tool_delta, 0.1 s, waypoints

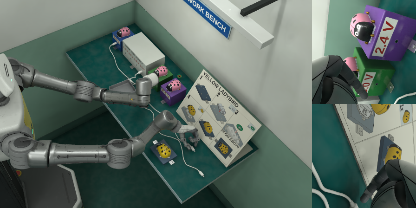R 281 1636 974, 34 77 -54, 85 0 53, 11, tips 15 31 134, 16 70 135, 7 47 80, -11 43 71. L 33 1559 1319, -38 76 52, -80 1 -60, 10, tips 16 -32 134, 17 -70 136, 7 -47 80, -11 -44 71. Base. Camera 1661, 5 80 60, 100 -6 0

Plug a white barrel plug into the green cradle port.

R508500509500500500501t500500500i500500501m499500499r500500499 L501500501500500501501t500499500i499500500m500500499r500500500 B500500500
